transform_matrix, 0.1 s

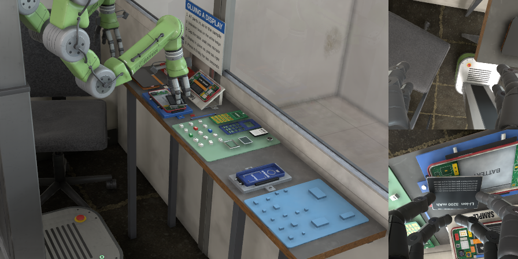R 450 -130 55, 17 -4 -98, 21 98 -1, 60, tips 19 -34 147, 18 42 147, -18 9 141, -18 -10 141. L 352 314 78, 0 0 -100, 12 -99 0, 126, tips 18 74 147, 18 -74 147, -18 -74 147, -18 74 147. Base. Camera -405 -1746 961, 43 76 -49, 88 -47 5
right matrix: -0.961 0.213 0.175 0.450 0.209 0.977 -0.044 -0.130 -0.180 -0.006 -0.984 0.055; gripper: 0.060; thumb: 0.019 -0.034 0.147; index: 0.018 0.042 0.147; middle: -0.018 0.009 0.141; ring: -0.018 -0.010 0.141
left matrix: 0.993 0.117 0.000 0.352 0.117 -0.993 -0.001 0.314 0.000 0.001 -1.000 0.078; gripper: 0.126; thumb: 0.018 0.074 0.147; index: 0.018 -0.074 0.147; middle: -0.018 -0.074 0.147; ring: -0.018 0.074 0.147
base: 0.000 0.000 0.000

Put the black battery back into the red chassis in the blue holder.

right matrix: -0.982 0.074 0.171 0.440 0.073 0.997 -0.014 -0.089 -0.172 -0.002 -0.985 0.054; gripper: 0.045; thumb: 0.019 -0.017 0.142; index: 0.018 0.015 0.142; middle: -0.018 0.008 0.140
left matrix: 0.993 0.117 0.001 0.352 0.117 -0.993 -0.001 0.314 0.001 0.001 -1.000 0.078
